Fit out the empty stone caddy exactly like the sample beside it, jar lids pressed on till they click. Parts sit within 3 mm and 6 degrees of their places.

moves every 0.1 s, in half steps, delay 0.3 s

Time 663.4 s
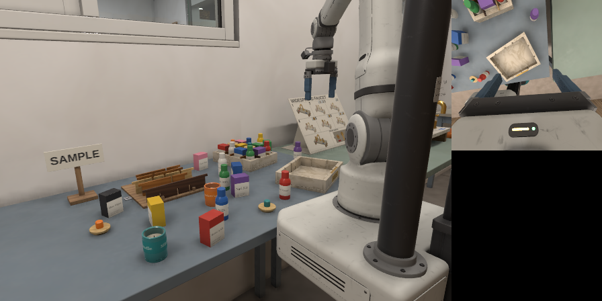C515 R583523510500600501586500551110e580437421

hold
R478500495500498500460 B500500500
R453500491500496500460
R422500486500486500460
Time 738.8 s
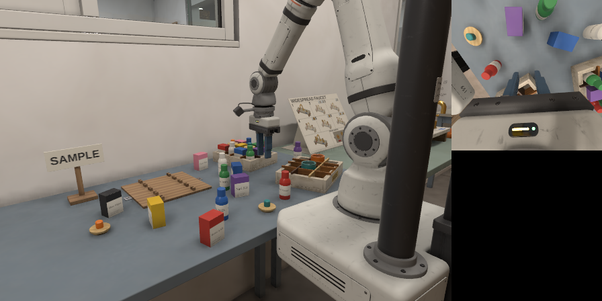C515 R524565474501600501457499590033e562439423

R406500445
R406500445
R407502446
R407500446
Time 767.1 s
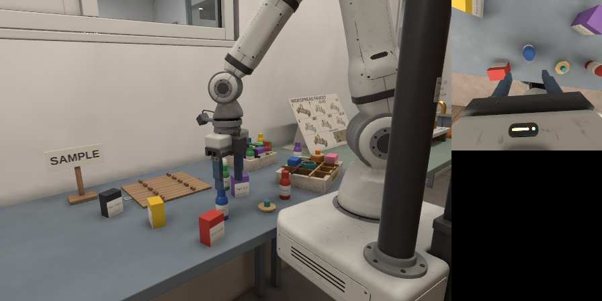C515 R498565414500600501564499577064e558437404

R488524479
R497518495
hold
R500500500
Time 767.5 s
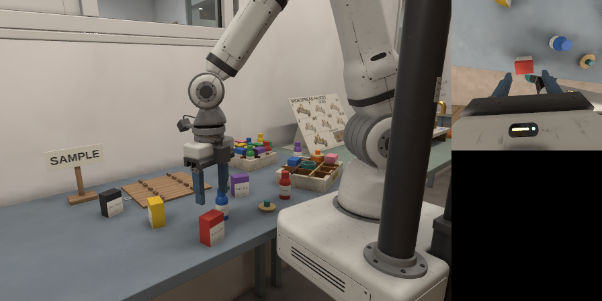C515 R489567398500600501564500577064e549439399

hold
R498502501
R500516500
R500532500
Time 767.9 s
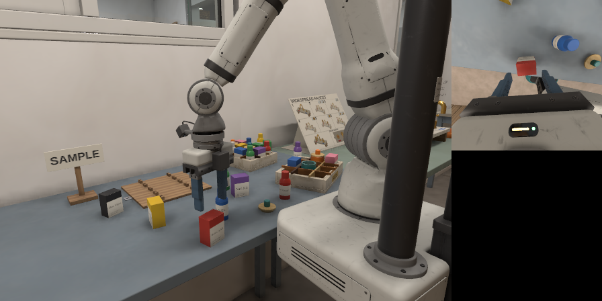C515 R489569398499600500564500577064e549439399

R500540500
R501540502
R501534502
R500526500500500500473
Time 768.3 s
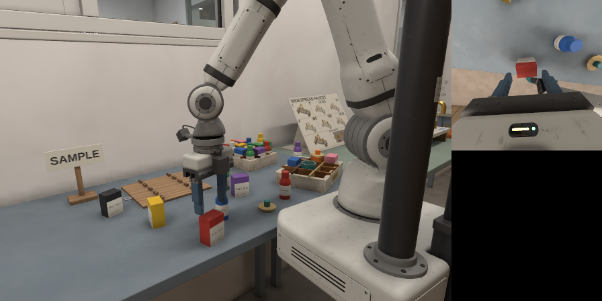C515 R489574398499600500564500577064e543441399

R500516500
R500506500
hold
hold
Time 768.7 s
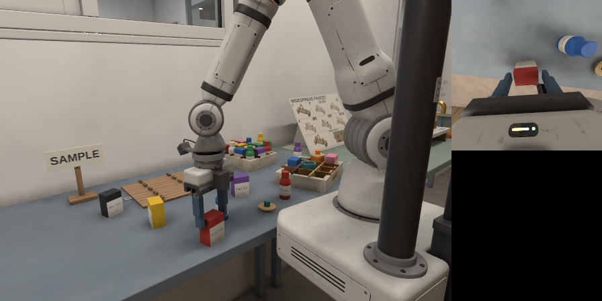C515 R489580398500600500564500577063e538444399

hold
R500500500
hold
hold
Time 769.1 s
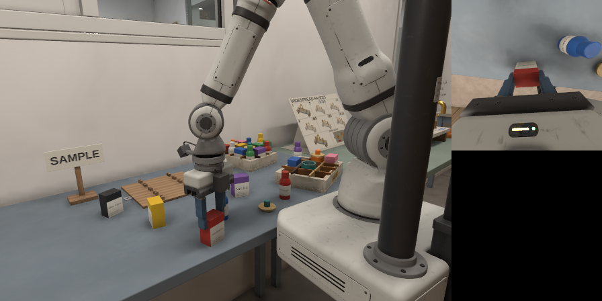C515 R489581398499600500564500577047e538444399

R500478500
R502452503
R513426518
R524414532500498500500
R535418551
R546430565500498500500
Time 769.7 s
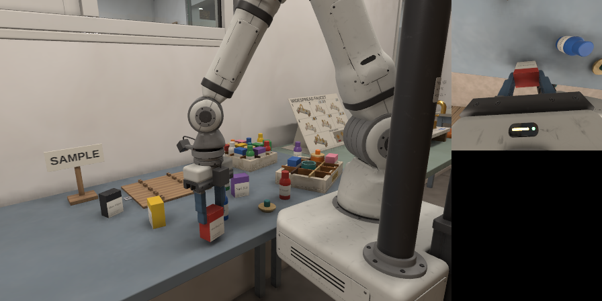C515 R489574399499600500564500577047e547440400

R554448577
R560464583502498499500
R563480588
R564492590501498497500
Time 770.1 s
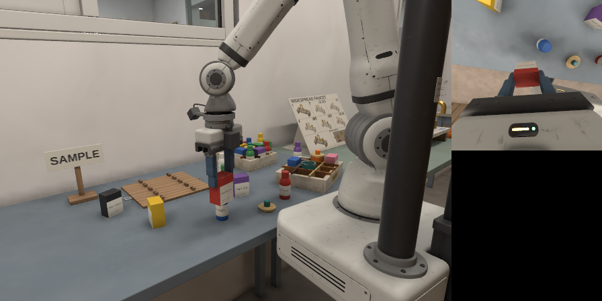C515 R498557410498600500563501578047e568435402

R562500591501496497500
R562502591
R565500592502498499500
R565500592502498499500
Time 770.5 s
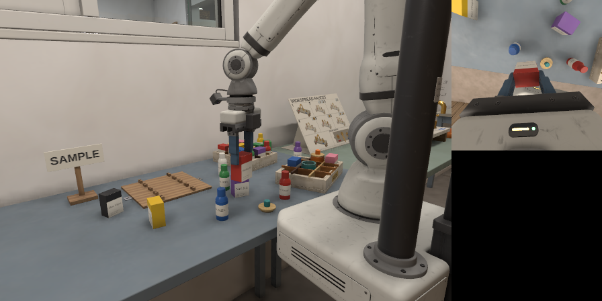C515 R511553429499600499562501579047e577434402

R565502592
R563502593503498498500
R563500593503496498500
R565500592
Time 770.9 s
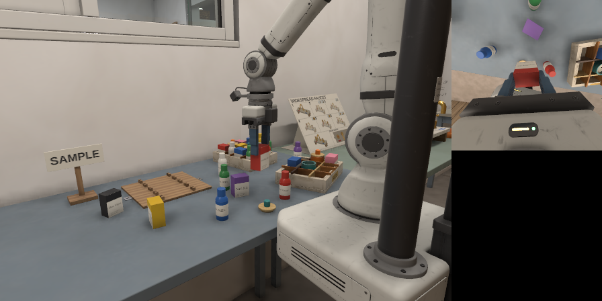C515 R525553449499600499561501580047e577434403

R565502592502498499500
R563502593502498499500
R563502593502498499500
R563502593502498499500
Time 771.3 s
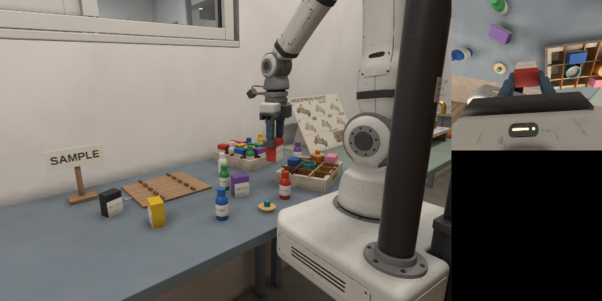C515 R539553468499600500559500581047e575435409

R565502592501496497500
R565502592
R563502593502498499500
R562502591
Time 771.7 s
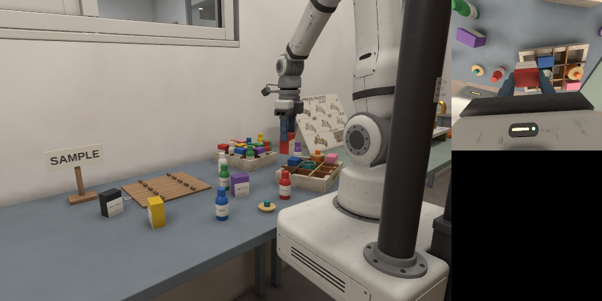C515 R552553488499600500558500582047e574437421

R560502583502498499500
R551504572
R532514546
R513522522
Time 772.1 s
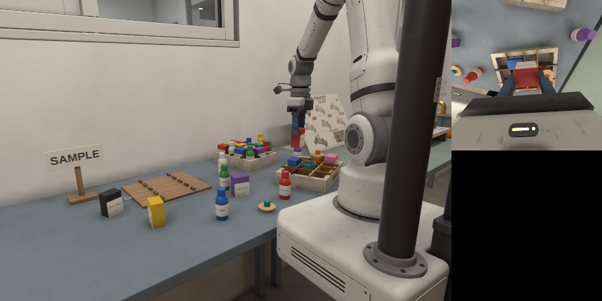C515 R566553507499600501556500583047e576440435

R503516505
hold
hold
R500500500
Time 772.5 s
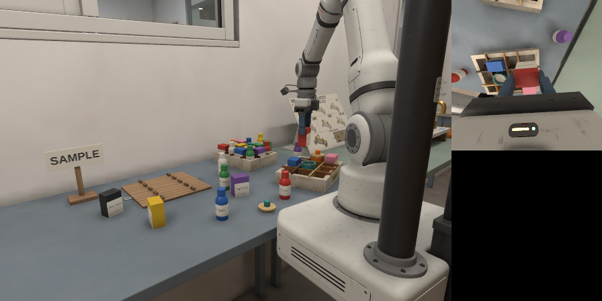C515 R572556516500600501556499583047e577443441

R500504500
R502520499
R502540499
R502558499
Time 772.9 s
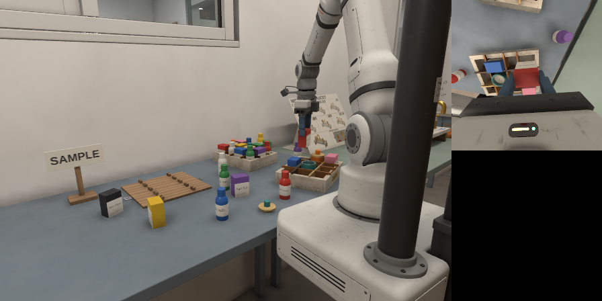C515 R572556516500600501556499583047e577443441

R500566500
R500564500
R500556500
R500540500
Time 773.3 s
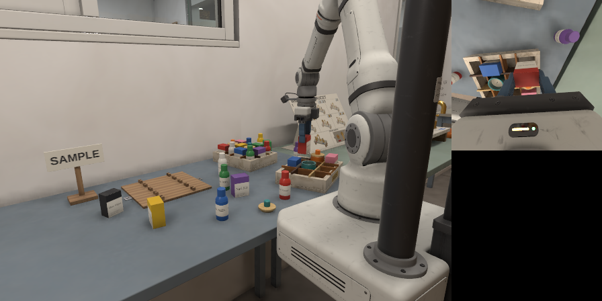C515 R572566516500600501556499583047e576446448

R500526500500500500512
hold
R501502497
hold
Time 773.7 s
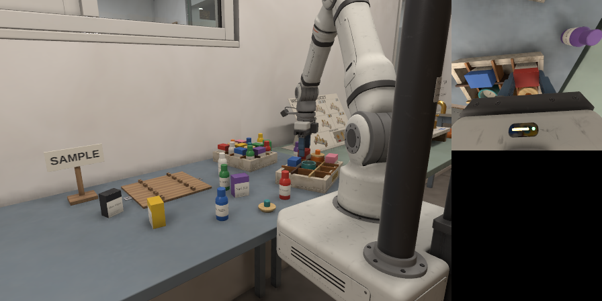C515 R572577516500600501556499583047e576450454

R500500500
hold
hold
hold
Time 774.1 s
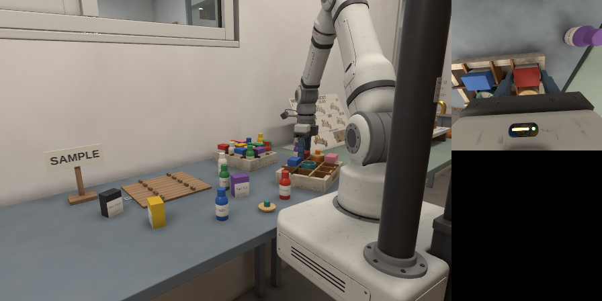C515 R572578516500600501556499583059e576450454

R500480500
R499458503500500500505
R492442519500494500500
R482442539500486500500
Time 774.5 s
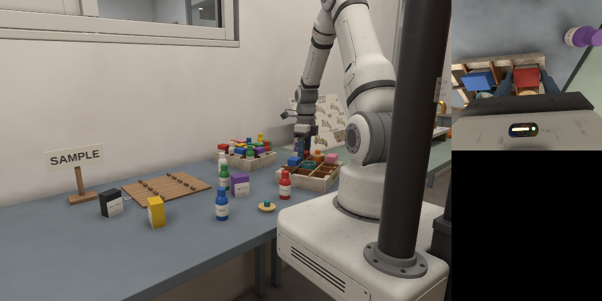C515 R572577516500600501556499583059e576450453

R471462564500480500500
R464484583500474500500
R460496592498472501500
R460500592500472500500
